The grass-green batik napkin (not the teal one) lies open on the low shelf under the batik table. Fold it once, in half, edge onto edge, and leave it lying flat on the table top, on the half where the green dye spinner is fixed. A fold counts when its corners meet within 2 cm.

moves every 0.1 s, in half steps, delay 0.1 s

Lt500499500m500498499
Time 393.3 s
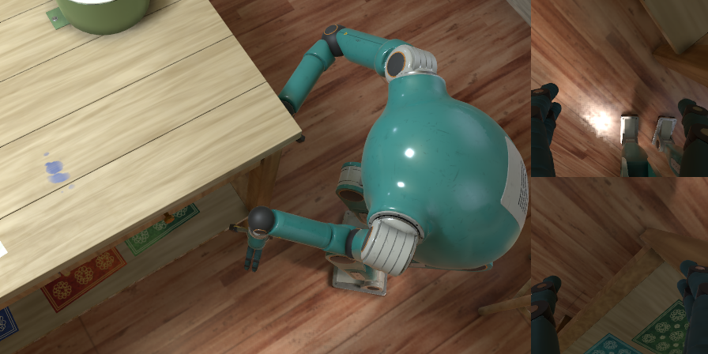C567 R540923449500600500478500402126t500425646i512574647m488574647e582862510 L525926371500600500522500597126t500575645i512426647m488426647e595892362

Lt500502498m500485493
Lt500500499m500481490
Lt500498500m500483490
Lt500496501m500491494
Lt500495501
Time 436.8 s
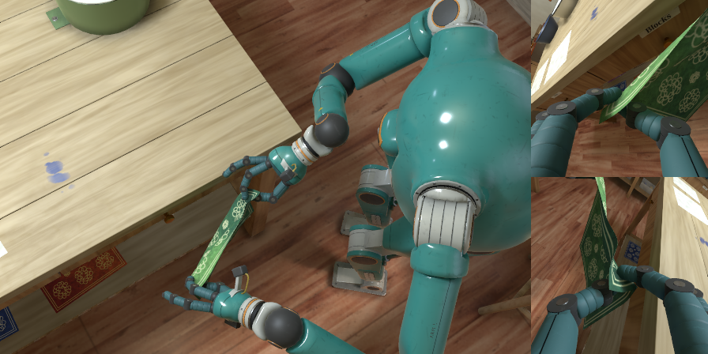C567 R514803365428554456431454556021t500497642i512505642m488566646e569817448 L486803315424549542564569534022t500503642i512495644m488434646e595802266

R475414499498488499500e459448489 L497416490504482513500
R475414499498488501500e461446489 L497416488504480513500
R477414499498488501500e464444490 L495418489504480513500
R475416499498488501500e466442489 L495418491504480513500
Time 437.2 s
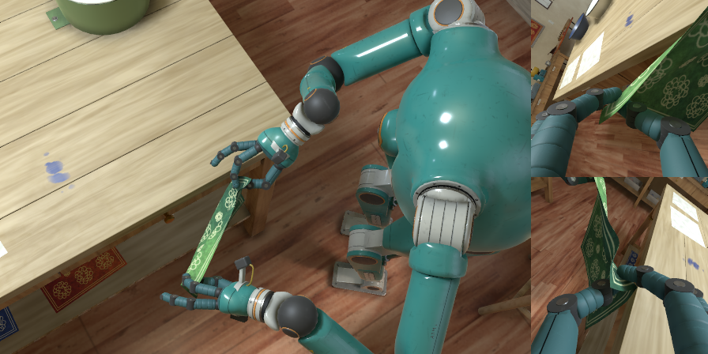C567 R508785365433554449426455550021t500497642i512505642m488566646e560806445 L485785312414541532551574544022t500503642i512495644m488434646e592800266

R475416499496488501500e468440491 L495418491504482513500
R473420502496490499500 L494422493504482513500
R473426508498492501500 L491428498503484512500
R473434514500492500500 L489436505505486509500
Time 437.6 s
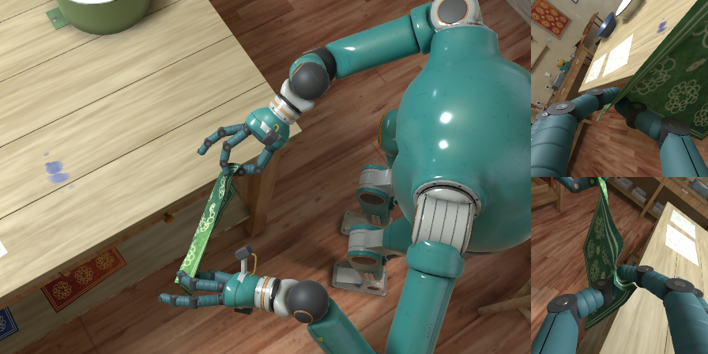C567 R503767365438553442422456544021t500497642i512505642m488566646e553794443 L483767310407531521537577552022t500503642i512495644m488434646e585796265

R473444521 L486446515506490507500
R471454527500498500500 L484456523507494504500
R471466536502500499500 L480468531509498502500
R469474543504502499500 L476476538510502499500
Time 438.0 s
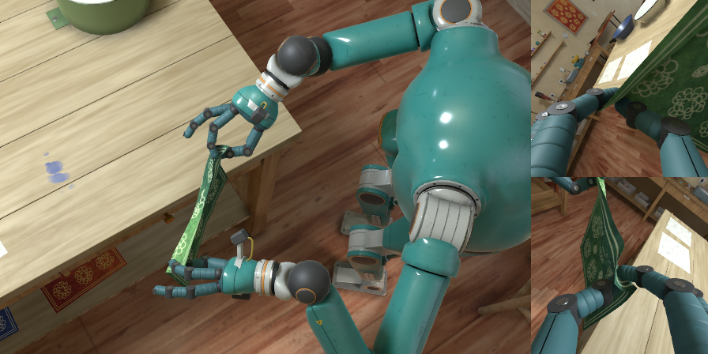C567 R497755369440553440420456541021t500497642i512505642m488566646e549784444 L480755313404526514529576558022t500503642i512495644m488434646e576790265

R469484551504506499500 L472486548512504497500
R468492555504508499500 L470494555513508496500
R469498559506508498500 L469498559513510494500
R469500559506510498500 L469500559512510492500
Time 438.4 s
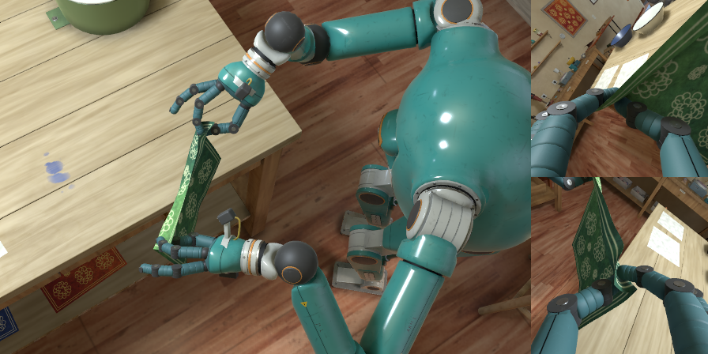C567 R490751379439555443421456542021t500497642i512505642m488566646e548779449 L475751322405526519532570564022t500503642i512495644m488434646e567784267

R471500558504510499500 L473500558510510493500
R475500557504512499500 L477500557508510493500
R481500556504512499500 L481500556506508492500
R484500553503512497500 L484500553505508490500e464472519
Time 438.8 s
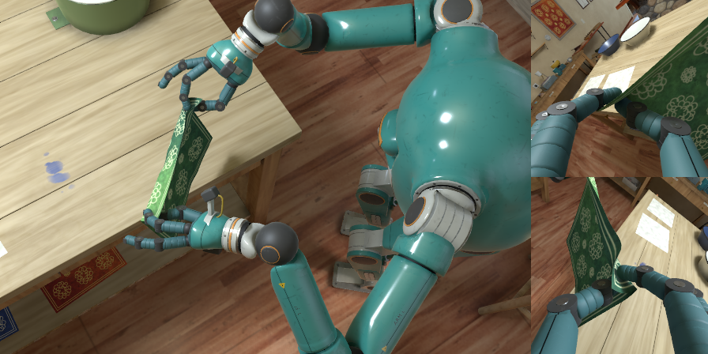C567 R484751392436558450423455546021t500497641i512505642m488566646e547778455 L468751335408529528540563566022t500503642i512495644m488434646e558779271

R489502549503514497500 L489500549503508489500
R493502548501514498500 L493500546500506487500
R497500545501514498500 L497500547496506487500
R500502544501516498500 L499500546496506487500
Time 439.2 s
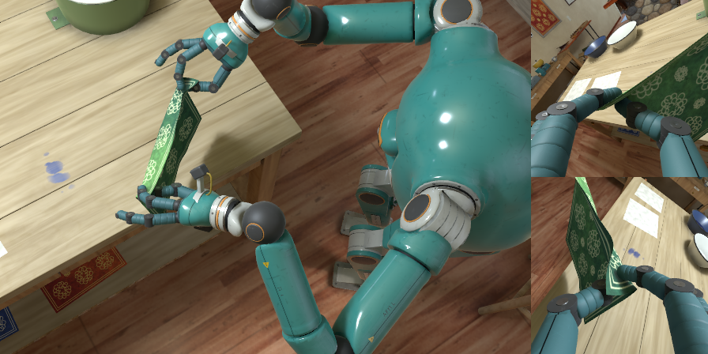C567 R481751403432560457428456553021t500497641i512505642m488566646e547778460 L466752346413536533548558566022t500503642i512495644m488434646e550774276

R502502543499516498500 L500500544496506487500
R502504543499516498500 L500500544495506485500
R502502543499516498500 L501500546494506485500
R502502543499516496500 L502500543494506487500
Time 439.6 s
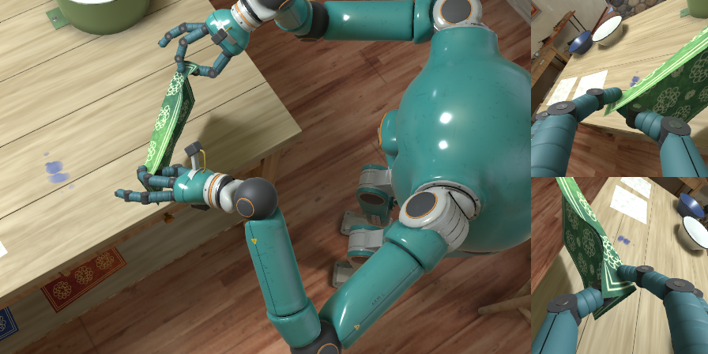C567 R481752413429561465433457561021t500497642i512505642m488566646e548778464 L466752356418546535557554562022t500503642i512495644m488434646e542770283

R503500539499514496500 L502500541496506487500
R503502537501512498500 L501498537496506487500
R501502533501512498500 L499500534497504488500
R502502529499510498500 L500500527498502492500
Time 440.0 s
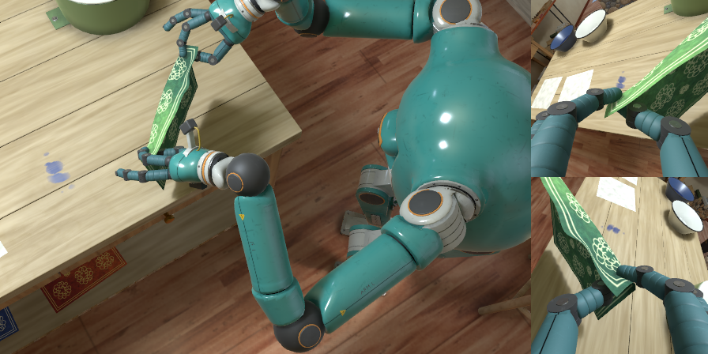C567 R481752421427563473439458568021t500497642i512505642m488566646e548779467 L466752365425555537565550557022t500503642i512495644m488434646e535767291

R502500520500508500500 L500500521498502492500
R501500516500506500500 L501500518498504494500
R499500511499504498500 L501500512499502496500
R500500508499504498500 L500500506
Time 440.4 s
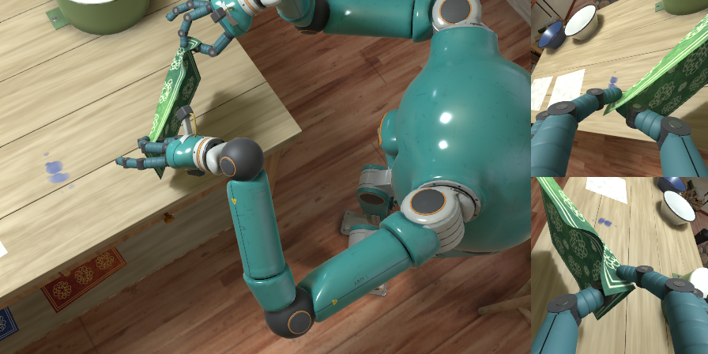C567 R482752427426563478443459572021t500497642i512505642m488566646e549779469 L466752370429560537569547555022t500503642i512495644m488434646e531765296

hold
L501500502
hold
hold
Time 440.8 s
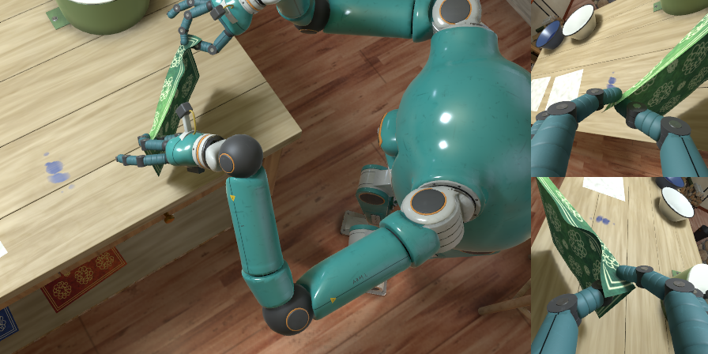C567 R482752428426564479444460573021t500497642i512505641m488566646e549779470 L466752371430561537569547555022t500503642i512495644m488434646e531765297

hold
hold
hold
hold
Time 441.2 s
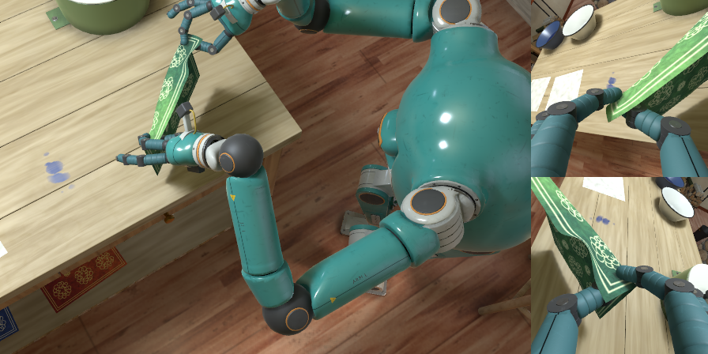C567 R482752428426564479444459573021t500497642i512505641m488566646e549779470 L466752371430561537569547555022t500503642i512495644m488434646e531765297

hold
hold
hold
hold
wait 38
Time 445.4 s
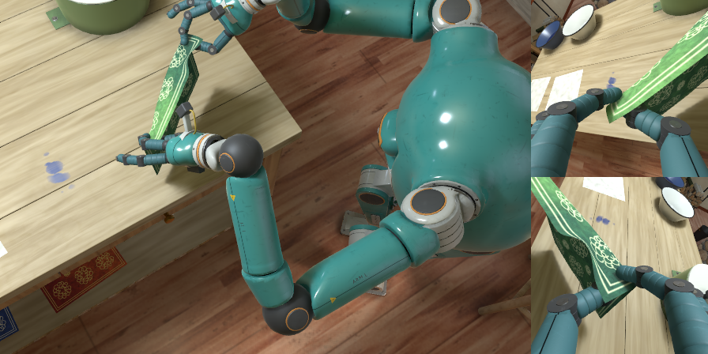C567 R482752428426564479444459573021t500497642i512504641m488566646e549779470 L466752371430561537569547555022t500503642i512495644m488434646e531765297

hold
hold
hold
hold
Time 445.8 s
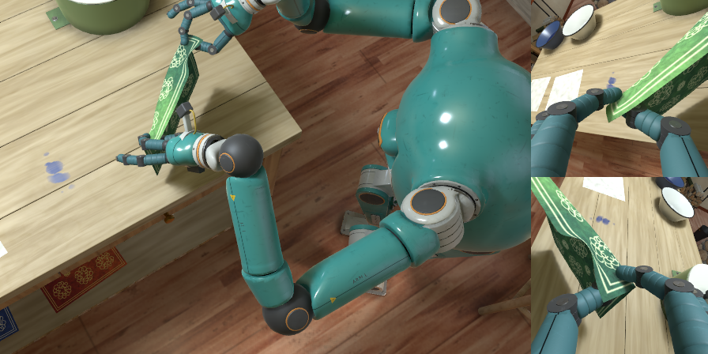C567 R482752428426564479444459573021t500497642i512504641m488566646e549779470 L466752371430561537569547555022t500503642i512495644m488434646e531765297

hold
hold
hold
hold
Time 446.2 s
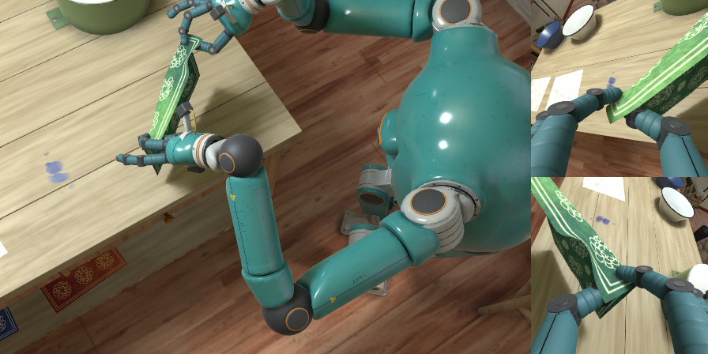C567 R482752428426564479444459573021t500497642i512504641m488566646e549779470 L466752371430561537569547555022t500503642i512495644m488434646e531765297

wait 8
R501502502 L501500502498500499500
R501504504498500501500 L501500504
R502508508496500501500 L502500508496500501500
R503510510494500502500 L503498510494500502500
R504512513494500502500e511520517 L504498513494500502500
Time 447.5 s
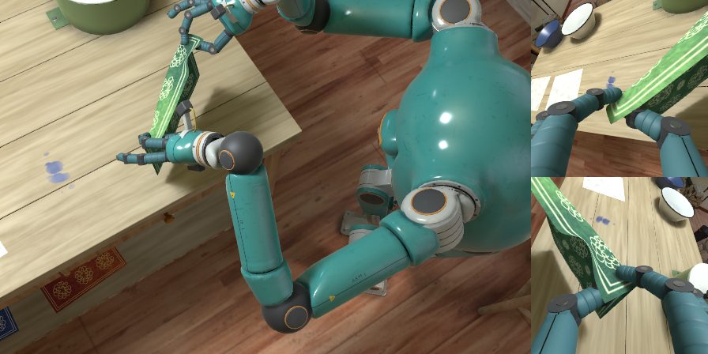C567 R482753428426563478445460573021t500497642i512504641m488566646e549780470 L466753372430561536569548554022t500503642i512495644m488434646e530764298

R505514515492500502500 L505498515492500502500
R505516515492500502500 L505498517492500502500
R504516513492500502500 L505498515492500502500
R504514513492500502500 L504500513492500502500
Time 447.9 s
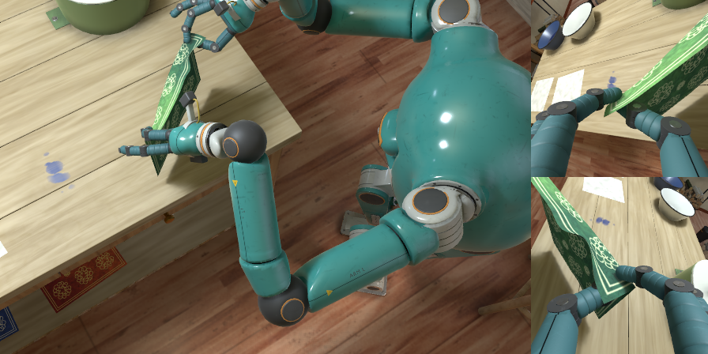C567 R483756431425561475445463575021t500497642i512504641m488566646e552785473 L467752375429562533569552551022t500503642i512495644m488434646e528762301

R503512512494500502500 L503498512494500502500
R500508508496500501500 L503498510496500501500
R501506504 L502500506
hold
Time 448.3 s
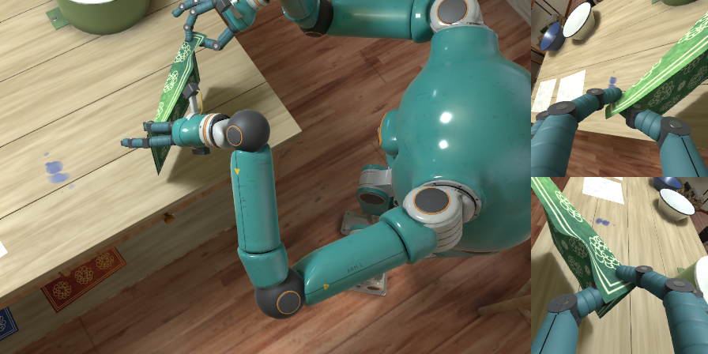C567 R483758434424558472446466577021t500497642i512504641m488566646e554789475 L468752377428563530568555549021t500503642i512495644m488434646e527761304

R500500500
hold
hold
hold
hold
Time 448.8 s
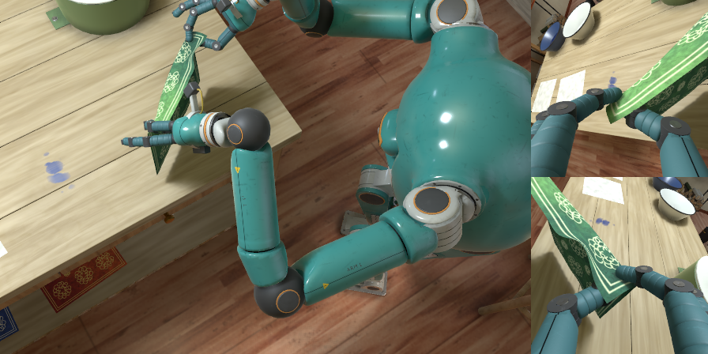C567 R483759434424558472446466577021t500497642i512504641m488566646e554790475 L468752378428563530568555549021t500503642i512495644m488434646e527761304

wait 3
R496504501 L496504501
R490508503 L490508503
R483516505 L483516505
R477524507 L477522507
R469530509 L471530508
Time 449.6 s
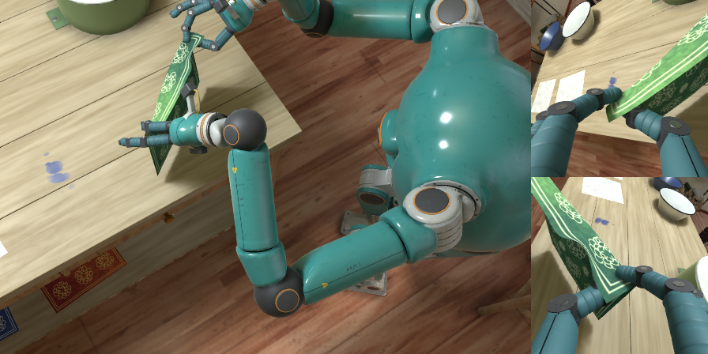C567 R481760434424558472446466577021t500497642i512504641m488566646e554790475 L466754378428563530568555549021t500503642i512495644m488434646e526762304

R465532510 L465534510
R465532510 L464532513
R465530510 L464528511
R464528511 L465528510
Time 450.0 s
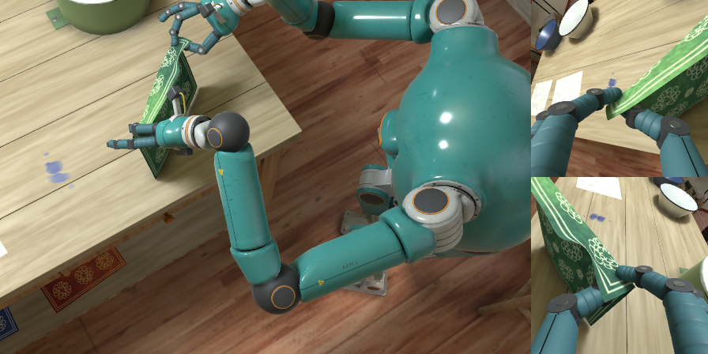C567 R474767436424558472446466577021t500497642i512504641m488566646e556793476 L459760380428563530568555549021t500503642i512495644m488434646e526766307

R464528511 L465530510
R464528511501500502500 L464530511501500502500
R462530511 L462534511
R460534514503500503500 L460540514502500501500
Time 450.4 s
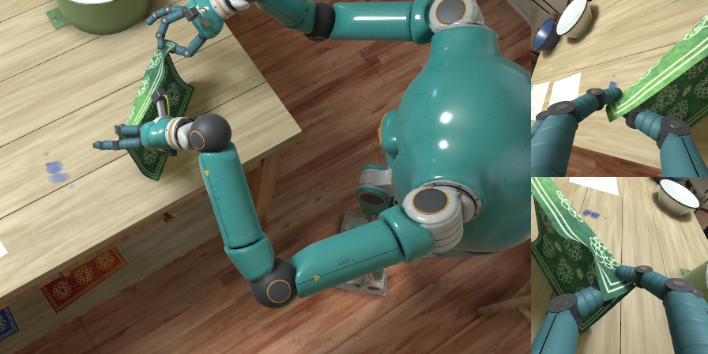C567 R466773439424558472446466577021t500497642i512504641m488566646e556795475 L451766382428563530568555549021t500503642i512495644m488434646e525769310

R460536514506500505500 L460544512505500503500e498518509
R458536512506500505500 L458546512505500503500
R458536512506500505500 L457548511505500503500
R458536512506502505500 L458550514507502502500
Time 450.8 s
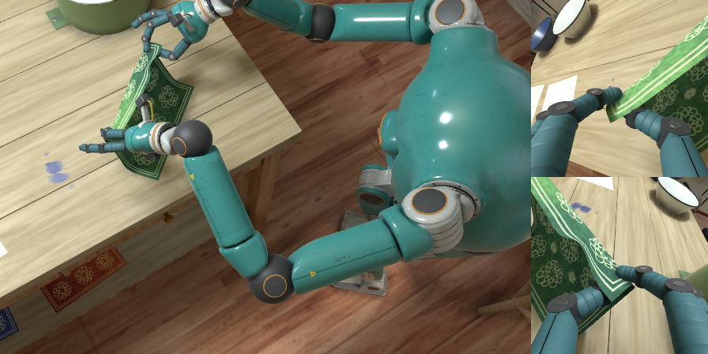C567 R458781441422557474446462575021t500497642i512504641m488566646e556796475 L442776385427561531567555550021t500503642i512495644m488434646e524773312

R458540514506502505500 L458552514507502502500
R456540515507500504500 L458548512507500504500
R456540515507500504500 L458550512
R458538512506500505500 L458550512505500503500
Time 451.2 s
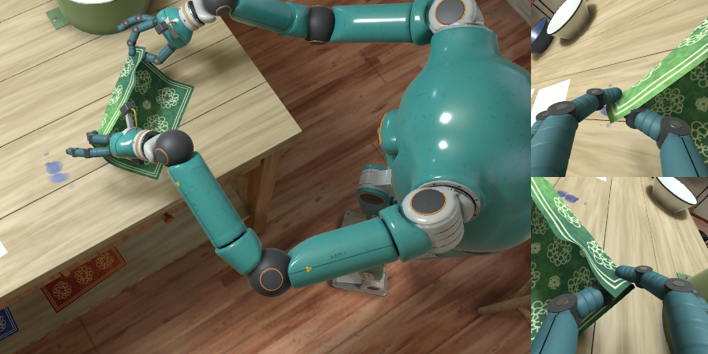C567 R448790444421556476448457574021t500497642i512504641m488566646e556796474 L433786387426558535567553552021t500503642i512495644m488434646e524779317

R458538512506502505500 L458548514507500502500
R462534511506502505500 L462544511507500502500
R469530509506500505500 L467538510505500503500
R478520509505500503500 L477526507
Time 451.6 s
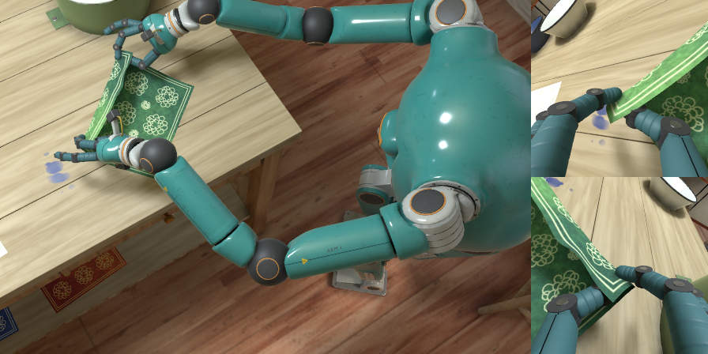C567 R439798447419555479450452572021t500497642i512504641m488566646e554794471 L424797390426556537566552554022t500503642i512495644m488434646e524783323

R487514506 L487516504502500501500
R494506502 L495506504
R498502501
R500498500501500502500
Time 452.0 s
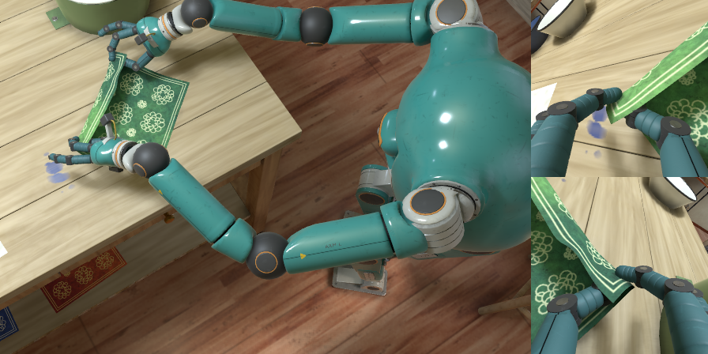C567 R436801448418554480450450571021t500497642i512504641m488566646e554793470 L420801391425554538565552555022t500503642i512495644m488434646e524784326

hold
hold
hold
hold
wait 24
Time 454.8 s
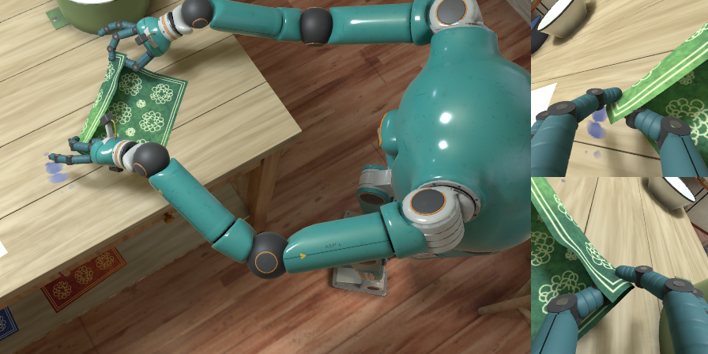C567 R436801448418554480450450571021t500497642i512504641m488566646e554793470 L420801391425554538565552555022t500503642i512495644m488434646e524784326

hold
hold
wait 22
R504502499 L504502499
R512502499 L512502497
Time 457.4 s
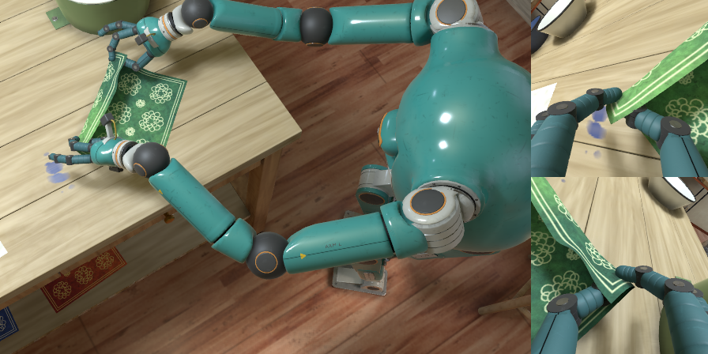C567 R436801448418554480450450571021t500497642i512504641m488566646e554793470 L420801391425554538565552555022t500503642i512495644m488434646e524784326

R524504495 L523504493
R534506494 L535506492501500502500
R543508491501500502500 L543508491e517518459
R548508492 L549510490501500502500e519516457
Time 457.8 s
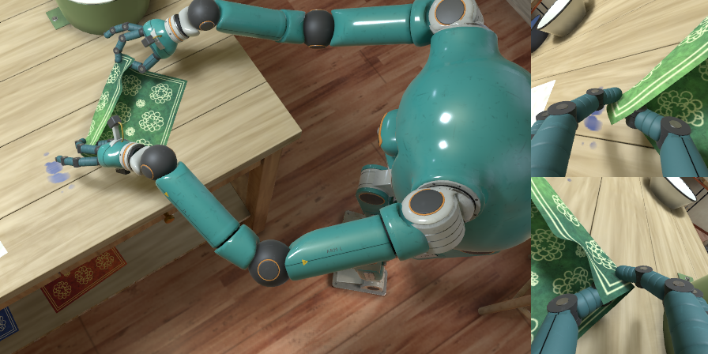C567 R441802447418553481451450571021t500497642i512504641m488566646e557798472 L425802390425554538565552555022t500503642i512495644m488434646e525787322

R549508490501500502500 L551508489501500502500
R549512490501498502500e532540518 L551510489501498502500
R549512490501498502500e532538518 L549510490
R550510492501500502500e531536514 L549510490502500501500
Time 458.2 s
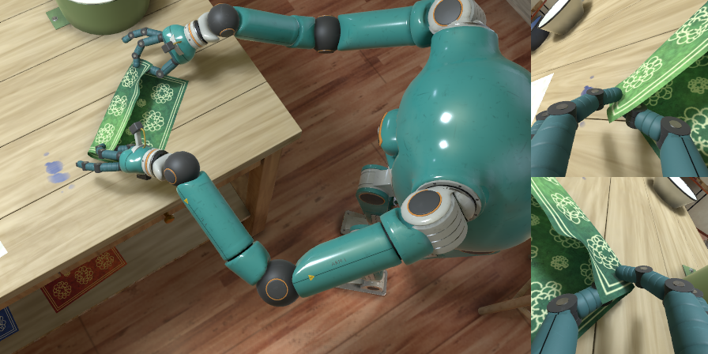C567 R451804445417552481451448570021t500497642i512504641m488566646e563807475 L436803388423552538564553556022t500503642i512495644m488434646e530791313

R549508490501500502500e532532509 L551508489
R549510490501500502500 L549510488501500502500
R543510491 L543510491
R538514493 L539514491501500502500
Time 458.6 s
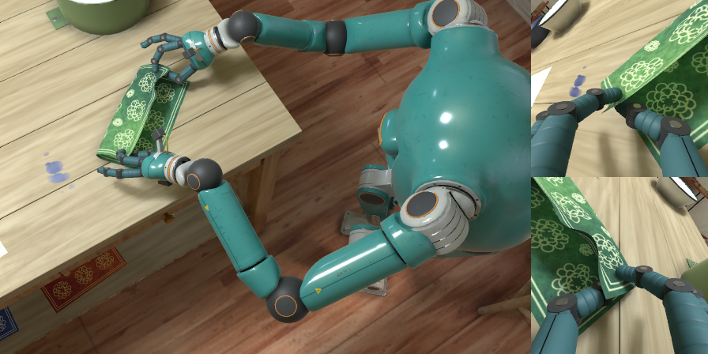C567 R462805443416551481452447570021t500497642i512504641m488566646e570814478 L447805386423551538563553557022t500503642i512495644m488434646e535795306

R531516493 L531514491
R525516493501498502500 L525516493
R520516496 L519516494
R514514498 L515514495
